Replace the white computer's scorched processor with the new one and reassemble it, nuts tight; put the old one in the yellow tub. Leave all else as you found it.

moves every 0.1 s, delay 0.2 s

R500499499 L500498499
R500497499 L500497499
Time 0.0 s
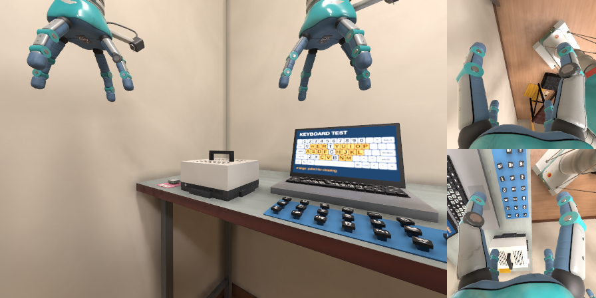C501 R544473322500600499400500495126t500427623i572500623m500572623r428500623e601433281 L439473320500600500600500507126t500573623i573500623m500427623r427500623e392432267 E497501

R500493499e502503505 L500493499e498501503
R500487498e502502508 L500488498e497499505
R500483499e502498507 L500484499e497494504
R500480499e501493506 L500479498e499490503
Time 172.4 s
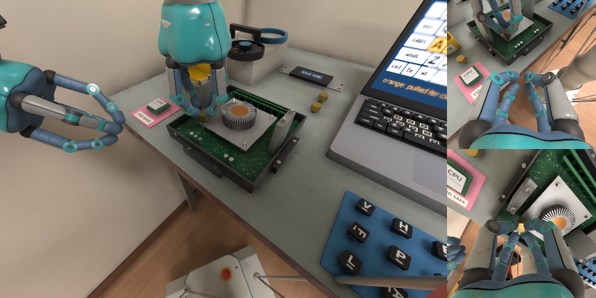C550 R492539306500600500569500428020t500482623i516500623m500516623r484500623e547442322 L459540293581558507547442433014t500514623i513500623m500486623r486500623e381511226 E479550

Ri501500500
R501503500
R501506500
R500507500
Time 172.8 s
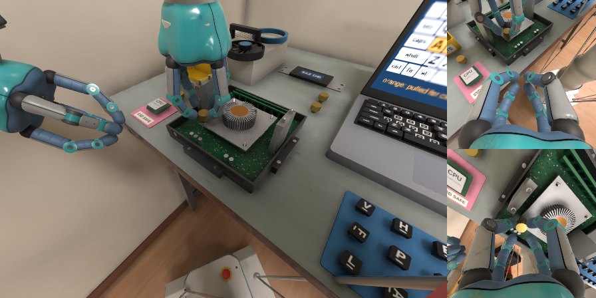C550 R492539306500600500570500428027t500480623i520500623m500520623r480500623e547442322 L459540293581558507547442433014t500514623i513500623m500486623r486500623e381511226 E479550

R500506500
hold
hold
hold
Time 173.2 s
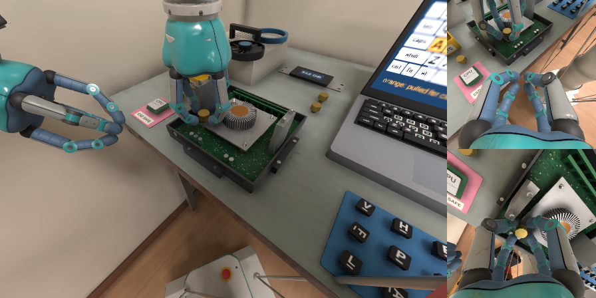C550 R492542306500600500569500428027t500480623i520500623m500520623r480500623e546444322 L459540293581558507547442433014t500514623i513500623m500486623r486500623e381511226 E479550

Rt500505500i496500500m500495500r506500500
R500499499
Rt500505500i495500500m500495500r506500500
Rt500505500i495500500m500494500r506500500
Rt500505500i495500500m500494500r506500500
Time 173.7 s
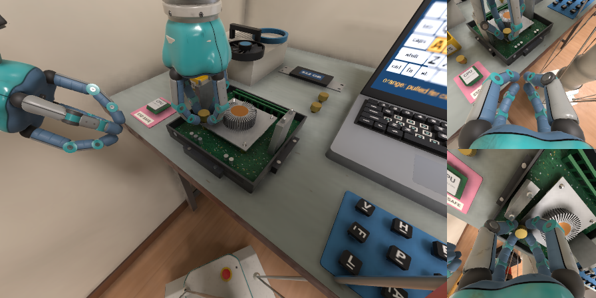C550 R492542306500600500570500428019t500484623i517500623m500517623r484500624e546444322 L459540293581558507547442433014t500514623i513500623m500486623r486500623e381511226 E479550

Rt500502500i495500500m500499499r501500499
Rt500503498i496500498m500494497r507500497
Rt500508495i490500494m500488493r513500492
Rt500509495i489500493m500486493r515500492
hold
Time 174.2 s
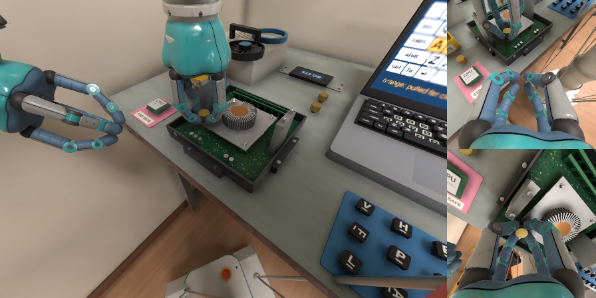C550 R492542306500600500570500428015t500486624i514500624m500515624r485500624e546444322 L459541293581558507547442433014t500514623i513500623m500486623r486500623e381511226 E479550

R501498500501496500500i490500495
R501497500501488500500
R501496500500485500500i489500495
R501495500500486500500t500510495i487500493m500485492r516500491
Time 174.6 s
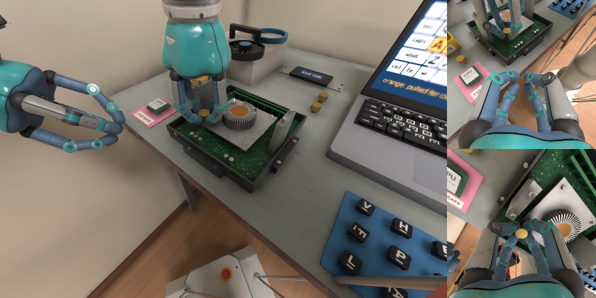C550 R492543306500600500573500432013t500487623i513500623m500514623r486500624e546444322 L459540293581558507547442433014t500514623i513500623m500486623r486500623e381511226 E479550

R501494500500490500500t500511494i486500492m500483491r518500490
Ri485500492
Rt500510495i488500494m500485493r516500492
Rt500508496i490500495m500488494r513500493
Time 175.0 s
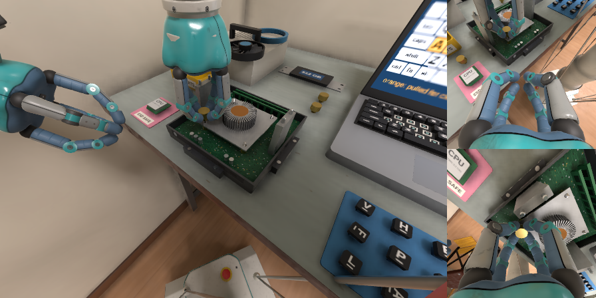C550 R492541306500600500584500445013t500487623i513500623m500514623r487500623e547445322 L459540293581558507547442433014t500514623i513500623m500486623r486500623e381511226 E479550

hold
R500495499
R500490499
R500483499500501500500
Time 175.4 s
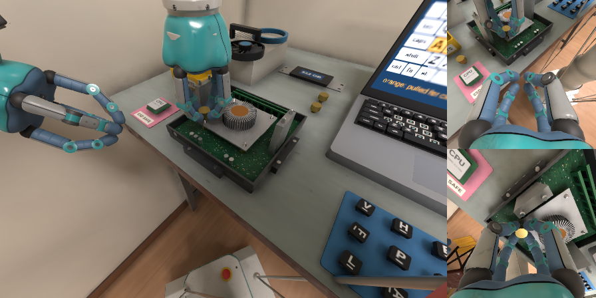C550 R492541306500600500584500445013t500487623i513500623m500514623r486500623e547444322 L459541293581558507547442433014t500514623i513500623m500486623r486500623e381511226 E479550

R501477500500505500500e506483497
R501473505500511500500
R501473512500519500500
R502478522500527500500
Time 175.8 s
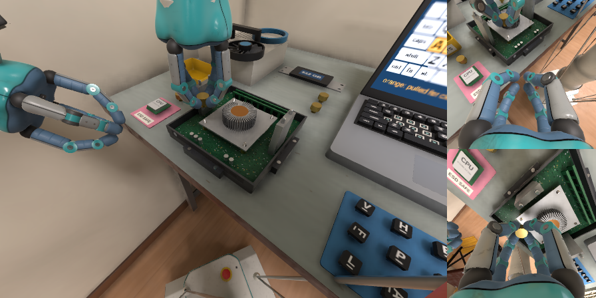C550 R492534306500600500581500441013t500487623i513500623m500514623r486500623e549440322 L459541293581558507547442433014t500514623i513500623m500486623r486500623e381512226 E479550

R503485531500533500500e511492499
R503492536500538500500
R503497537501541500500
R503500536501542500500e502502501
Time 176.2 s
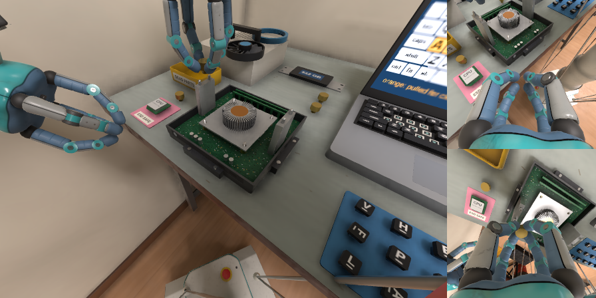C550 R493526318500600500548500412013t500487623i513500623m500514623r486500623e554435321 L459541293581558507547442433014t500514623i513500623m500486623r486500623e381511226 E479550

R503500535500542500500e499503501
R503500534500542500500e498504501
R503501533500542500500e496505501
R503501534500542500500e495507502
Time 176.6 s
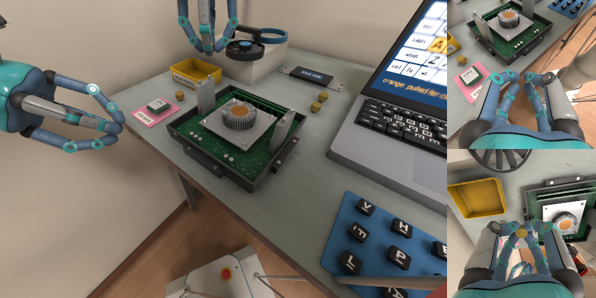C550 R494526334500600500486500401013t500487623i513500623m500514623r486500623e556436321 L459540293581558507547442433014t500514623i513500623m500486623r486500623e381511226 E479550

R503500535501542500500e494508502
R503500536501542500500e492510502
R503501537500541500500e490513502
R503502538500538500500e489517502
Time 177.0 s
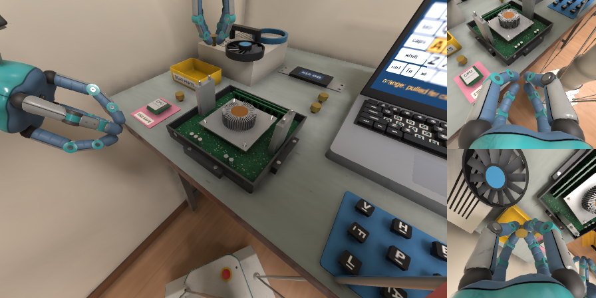C550 R496527349500600500429500430013t500487623i513500623m500514623r486500623e554438322 L459541293581558507547442433014t500514623i513500623m500486623r486500623e381511226 E479550

R503503536500533500500e487520502
R503506530501526500500e487519501
R502509522501519500500e488518500
R501511512501511500500
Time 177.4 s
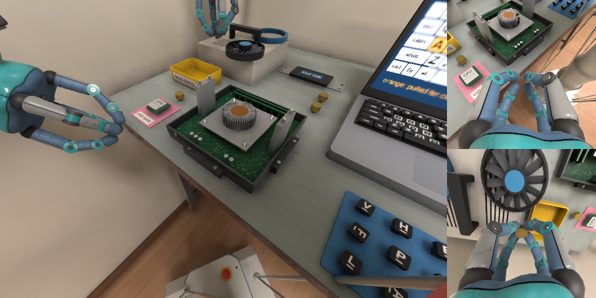C550 R497529366501600499403500477013t500487623i513500623m500514623r486500623e549446323 L459541293581558507547442433014t500514623i513500623m500486623r486500623e381512226 E479550

R500511504
R500507501
R501502499500500500500
hold
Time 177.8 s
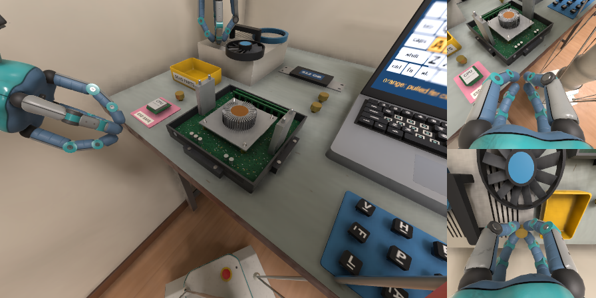C550 R497534370501600500400501491013t500487623i513500623m500514623r486500623e545452323 L459540293581558507547442433014t500514623i513500623m500486623r486500623e381511226 E479550

Rm499488494r513500494
Rm499488494
R500499499m499488494
Rm499488494
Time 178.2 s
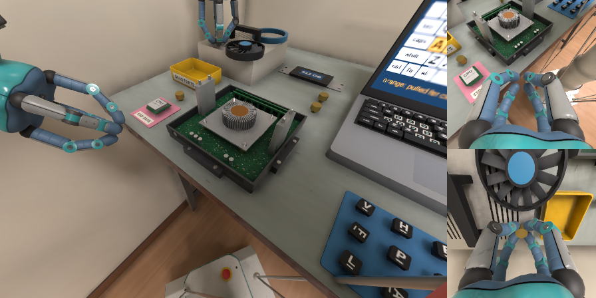C550 R498534370501600500400501491013t500487623i513500623m500514623r486500623e545453323 L459540293581558507547442433014t500514623i513500623m500486623r486500623e381511226 E479550

R500500499m499488494
Rm499488494
Rt500509495i489500494m499487493
Rt500510495i487500493m499485492r515500492
Rt500511494i485500492m499484491r517500491
Rt500506497i493500496m499492496r509500496
Rt500499500i500500501m500500501r500500501
Rt500498500i502500500m500502500r498500500
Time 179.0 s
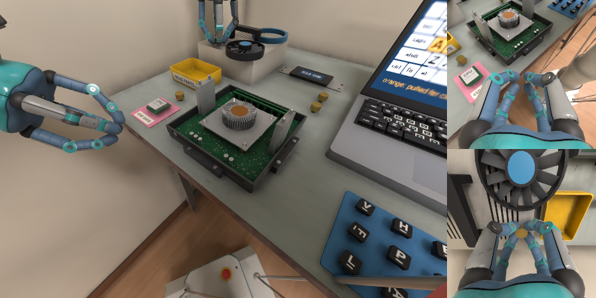C550 R497534370501600500400501491013t500487623i513500622m500514623r487500623e545453323 L459540293581558507547442433014t500514623i513500623m500486623r486500623e381511226 E479550

Rt500497500i503500500m500503500r497500500
Rt500497499i504500499m500504499r496500499
Rt500493500i508500500m500508500r492500500
Rt500485500i515500500m500515500r485500499
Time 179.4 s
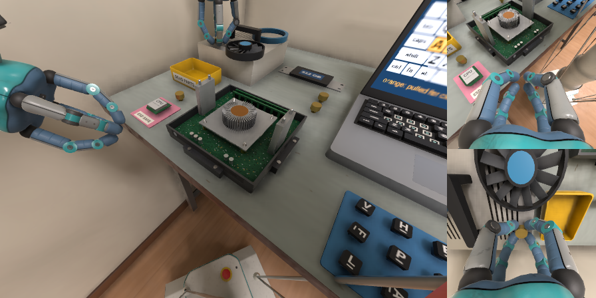C550 R497535370501600500400501491018t500484623i516500623m500516623r484500624e545453323 L459540293581558507547442433014t500514623i513500623m500486623r486500623e381511226 E479550

Rt500479500i522500500m500521500r478500499
Rt500478500i522500501m500522500r477500500
Ri516500500r484500500
Ri509500500
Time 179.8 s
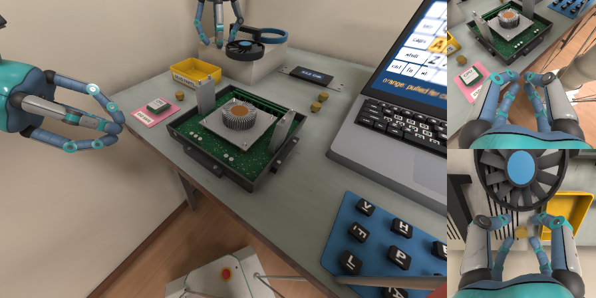C550 R497535370501600500400501491052t500466623i532500623m500532623r468500623e545453323 L459540293581558507547442433014t500514623i513500623m500486623r486500623e381511226 E479550

hold
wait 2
R500497499
R500495499
R500492499
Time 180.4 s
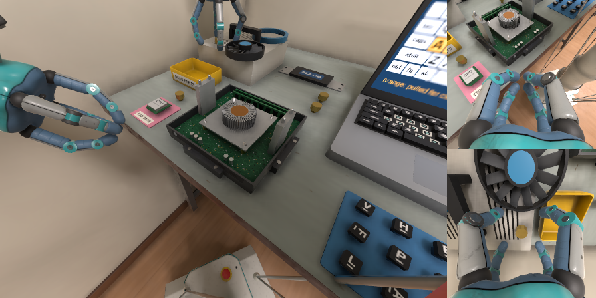C550 R497535370501600500400501491075t500456623i544500623m500544623r456500623e545453323 L459540293581558507547442433014t500514623i513500623m500486623r486500623e381511226 E479550

R501487499
R501483497
R502482493
R503484483
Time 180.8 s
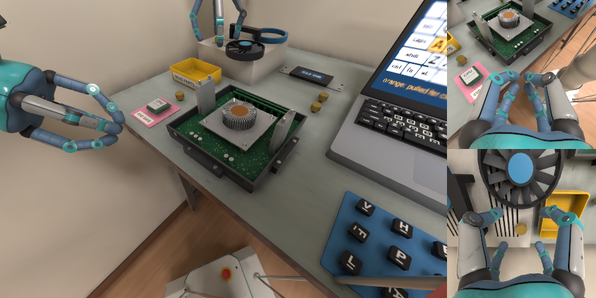C550 R497532370501600500400501491075t500455623i544500623m500544623r456500623e545451323 L459540293581558507547442433014t500514623i513500623m500486623r486500623e381511226 E479550

R505488471e515472497
R507494460e516469495
R508499451e516471494
R509501447e513474493
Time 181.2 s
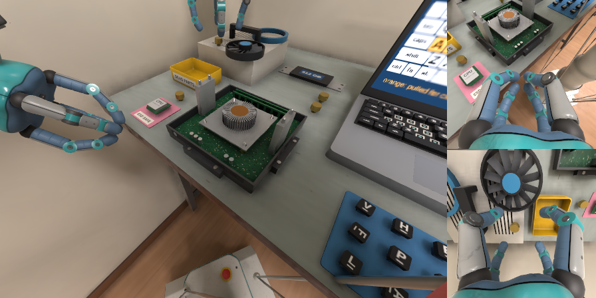C550 R499525361501600500400501491075t500455623i544500623m500544623r456500623e552439322 L459540293581558507547442433014t500514623i513500623m500486623r486500623e381511226 E479550

R509502446499500500500e508475491
R509502446e503477490
R509502445e499479490
R509504446
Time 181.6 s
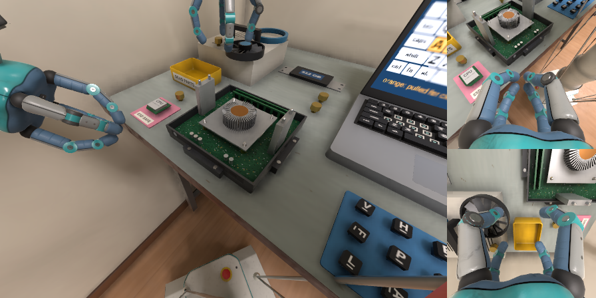C550 R502526341500600500400500491075t500455623i544500623m500544623r456500623e556430319 L459541293581558507547442433014t500514623i513500623m500486623r486500623e381511226 E479550

R509507448e496490494
R507512454e491498497
R505518465e485504499
R503523477e487514505
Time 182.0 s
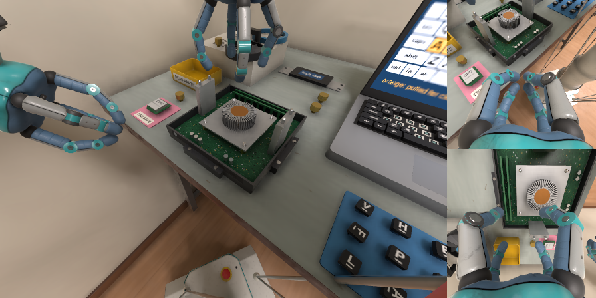C550 R505529318500600500400500491075t500455623i544500623m500544623r456500623e554422315 L459541293581558507547442433014t500514623i513500623m500486623r486500623e381512226 E479550

R502525488e491521509
R501521496
R500516499
R500509499
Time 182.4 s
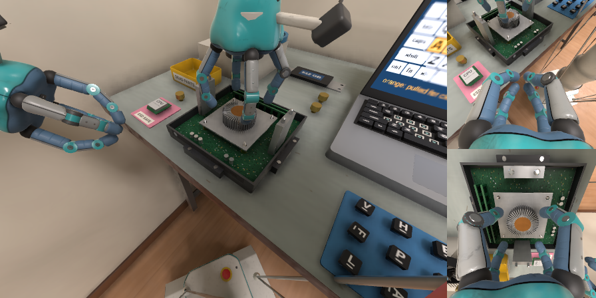C550 R506538307500600500400500491075t500455623i544500623m500544623r456500623e549427317 L459541293581558507547442433014t500514623i513500623m500486623r486500623e381511226 E479550

R501503499
hold
hold
hold
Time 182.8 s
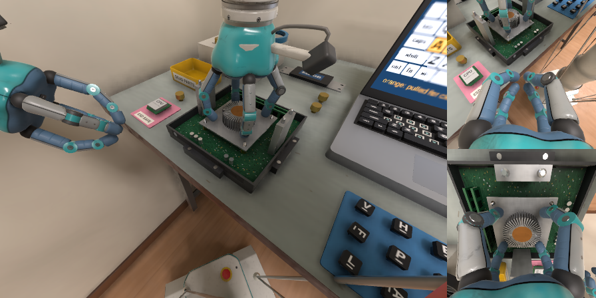C550 R507543307500600500400500491075t500455623i544500623m500544623r456500623e547431318 L459541293581558507547442433014t500514623i513500623m500486623r486500623e381511226 E479550

Rt500508500i492500500m500492500r508500500
R500499499t500512500i488500500m500488500r512500500
Rt500512500i488500500m500488500r512500500
Rt500508500i491500500m500492500r509500500
Rt500504499i493500498m500493498r507500498
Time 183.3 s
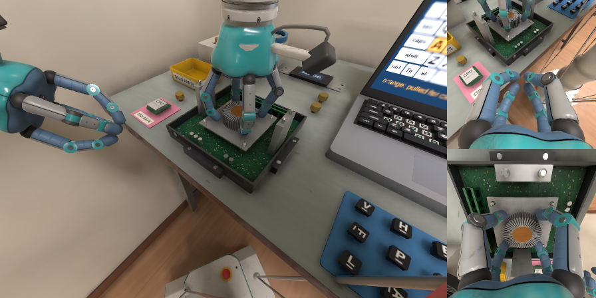C550 R506544307500600500400500491059t500464623i537500623m500537623r463500623e547431318 L459541293581558507547442433014t500514623i513500623m500486623r486500623e381511226 E479550

Rt500510496i484500495m500484494r515500495
Rt500517494i475500491m500475490r523500491
R500498499t500517494i475500491r523500491
R500495499
R500489499
R501483500
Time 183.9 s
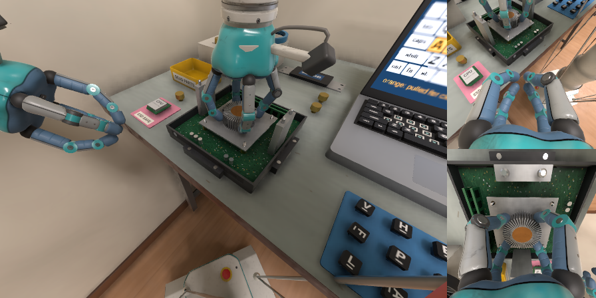C550 R506543307500600500400500491052t500468623i534500623m500533623r468500622e547431318 L459541293581558507547442433014t500514623i513500623m500486623r486500623e381512226 E479550

R503479502
R508479508
R515483515
R522491523
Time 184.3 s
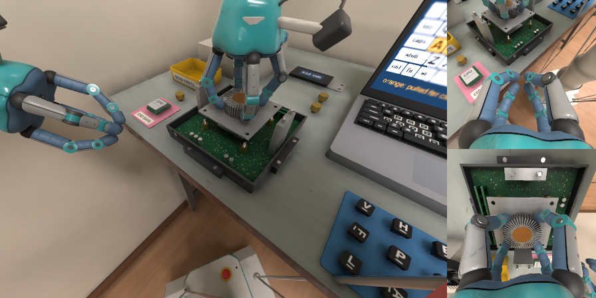C550 R507537308500600500400500491052t500468623i534500623m500533623r468500622e550427317 L459541293581558507547442433014t500514623i513500623m500486623r486500623e381511226 E479550

R527498529e542513509
R531503533e549521510
R533505536e544519506
R532505536
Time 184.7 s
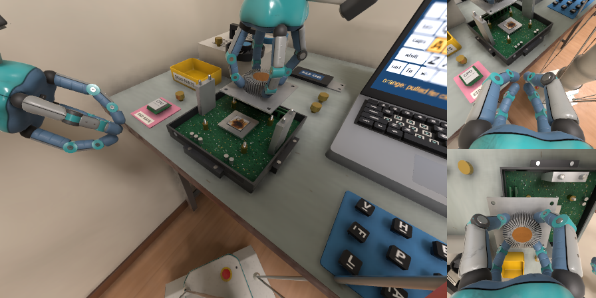C550 R518534319500600500400500491052t500468623i534500623m500533623r468500622e565428319 L459541293581558507547442433014t500514623i513500623m500486623r486500623e381511226 E479550

R531506534e534519501
R529509530
R525513526
R516515519
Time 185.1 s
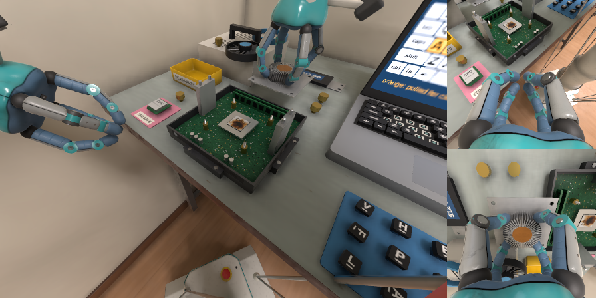C550 R532538335501600499400501491052t500468623i534500623m500533623r468500622e583436321 L459541293581558507547442433014t500514623i513500623m500486623r486500623e381512226 E479550

R509517510
R505516504
R502513501
R500507500m501476491
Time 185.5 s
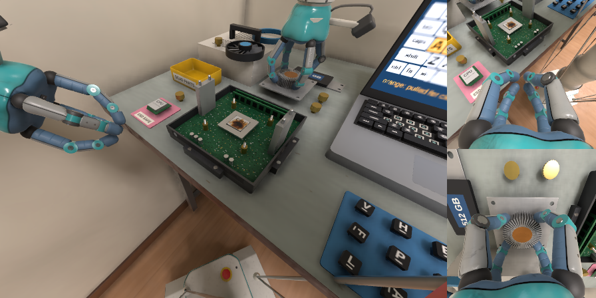C550 R539547342501600500400501491052t500468623i534500623m500533623r468500622e587444322 L459541293581558507547442433014t500514623i513500623m500486623r486500623e381512226 E479550

hold
R500498499500500501500i475501490m501476491
Rm501476491
Rm501476491r522501492
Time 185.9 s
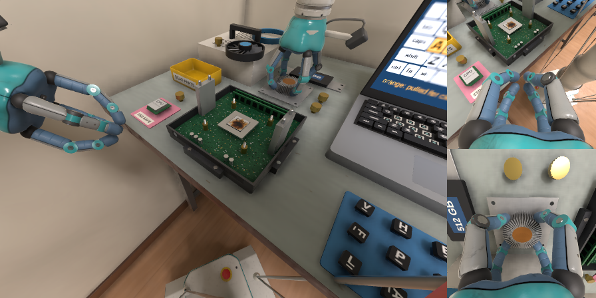C550 R539549342501600500400501491052t500468623i534500623m500533623r468500622e586446322 L459541293581558507547442433014t500514623i513500623m500486623r486500623e381512226 E479550

R500498499m501476491r522501492
R500499499i476501491m501476491r522501492
Ri476501491m502476491r522501492
Ri476501491m502475491r522501492
Rm502475491r522501492
Ri476501490m502475491r522501492
Ri475501490m502476491r522501492
R500500499i476501491m502476491r522501492
Ri476501491m502475491r522501492
R501500499i476501491m502475491r522501492
Ri476501491m502475491r522501492
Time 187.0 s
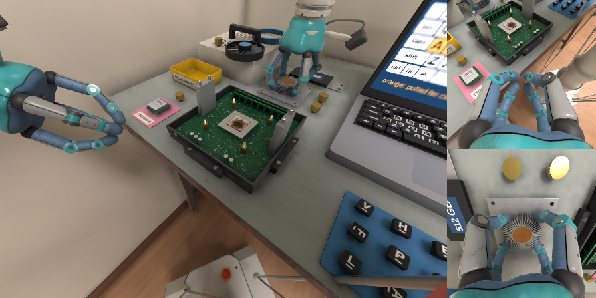C550 R538550342500600500400500491052t500468623i533500623m500533623r468500622e587446322 L459541293581558507547442433014t500514623i513500623m500486623r486500623e381512226 E479550

Ri476501491m502475491r522501492
Ri476501491m502475491r522501492
Ri476501491m502475491r522501492
R501501500t500508498i487501497m501487497r511501497 L502500502t500495500i495500500m500505500r504500500
R501500500t500499500i499500500m500499500r501500500 L505502507
Rt500498500i501500500m500501500r499500500 L508504512m500505500r505500500
Rt500498500i502500500m500502500r497500500 L510506515t500495498i493500497m500507497r507500497
R501500499t500497500i503500500m500503500r497500500 L510507515500500499500t500487492i482500489m500518489r518500489
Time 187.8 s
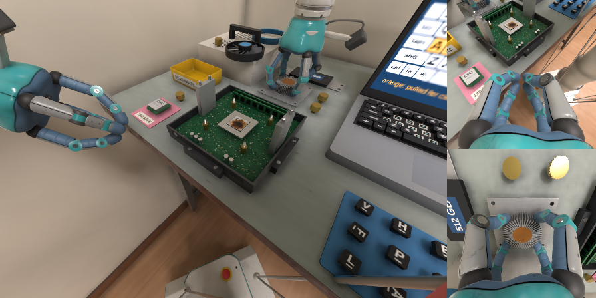C550 R539550342500600500400500491053t500467623i534500623m500534623r467500623e587446323 L460541295581558507547442433008t500510623i511500623m500489623r489500623e382512228 E479550

L509506513t500499500i499500500m500501500r501500500
R500498499i501500500 L506503509t500501501i501500501m500499501
R500496499t500499500r498500500
R500492499t500499500 L501499500
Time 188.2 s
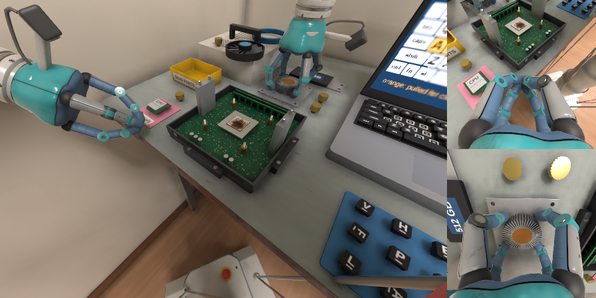C550 R539550342500600500400500491059t500464623i537500623m500537623r464500623e587446322 L464545301582557507546442433000t500507622i507500622m500493622r493500622e387514233 E479550

R500488499501502500500t500499500
R498484497500504500500e499488497
R495479493500505500500i501500500
R489477487500508500500
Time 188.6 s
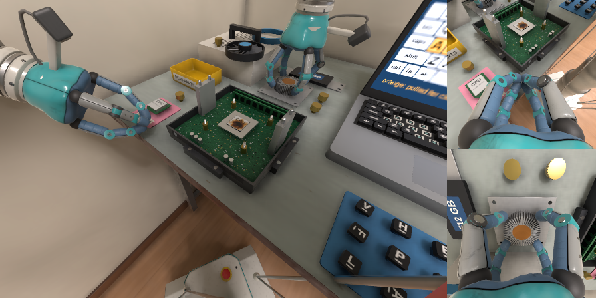C550 R539547342500600500400500492061t500463623i538500623m500538623r463500623e588444322 L465545302582557507546442433004t500508624i509500623m500491623r491500623e388514234 E479550

R483479480500512500500
R476483472500516500500t500499500
R471488467500520499500
R468491463500522500500e468487501
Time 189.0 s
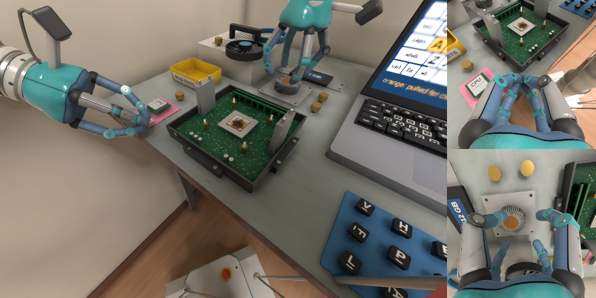C550 R534539337500600500400500505061t500463623i538500623m500538623r463500623e586438320 L465545302582557507546442433004t500508624i509500623m500491623r491500623e388514234 E479550

R467492462500523500500
R467495462499523500500
R468499464499522500500
R473506470500518500500
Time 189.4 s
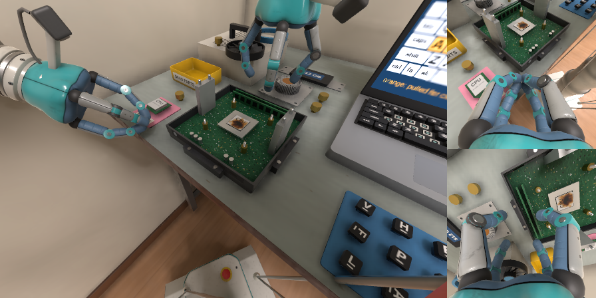C550 R520534322500600501407500535062t500462623i538500623m500538623r463500623e573432320 L465545302582557507546442433004t500508624i509500623m500491623r491500623e388514234 E479550

R481514477500513500500
R489520485500510501500e476512502
R494522493500507501500e481513502
R498519497
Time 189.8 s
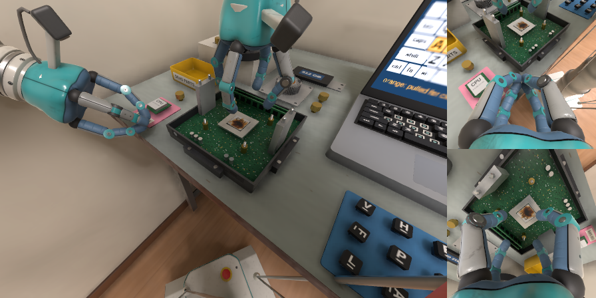C550 R508537309501600500419501559062t500462623i538500623m500538623r463500623e558433321 L465545302582557507546442433004t500508624i509500623m500491623r491500623e388514234 E479550

R500514499500501500500
R501508500
R501503499
hold
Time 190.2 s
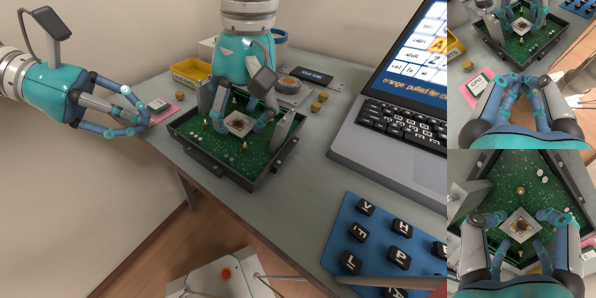C550 R506546307500600500423500564062t500462623i538500623m500538623r463500623e552438322 L465545302582557507546442433004t500508624i509500623m500491623r491500623e388514234 E479550

hold
hold
R500499500t500508500i492500500m500492500r508500500 L506501500t500494500i495500500m500505500r505500500
Rt500511500i488500500m500488500r511500500 L511504500
Rt500511500i488500500m500489500r511500500 L514506500t500495499i494500499m500506499r506500499
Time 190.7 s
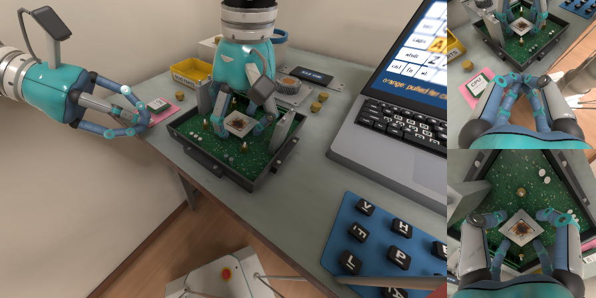C550 R506547307500600500423500564062t500462623i538500623m500538623r463500623e551439322 L465545302582557507546442433004t500508624i509500623m500491623r491500623e388514234 E479550

Rt500504499i492500498m500492498r508500498 L515507500t500493496i492500496m500508496r508500496
L513506500t500493496i491500496m500508496r508500496
Rt500503498 L508504500t500493496i491500495m500508495r509500495
Ri496500498 L507503499t500486492i482500489m500517489r518500489
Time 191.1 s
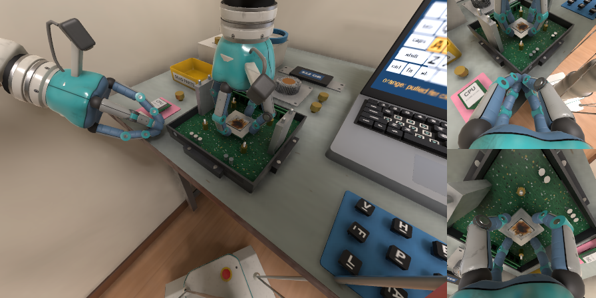C550 R506547307500600500423500564048t500469623i531500624m500531624r469500623e551439322 L470548303582557507546442433000t500506625i508500625m500493625r492500625e391515236 E479550

Rt500505499i493500498m500493498r508500498 Lt500472479i464500468m500535469r535500469
Rt500505499i493500498m500492498r509500498 Lt500463464i455500444m500544446r544500445
Rt500505499i492500498m500491497r510500497 Lt500462460i455500439m500543442r543500441
Rt500505499i491500498m500490497r512500497 Lt500463461i456500440m500542443r543500442
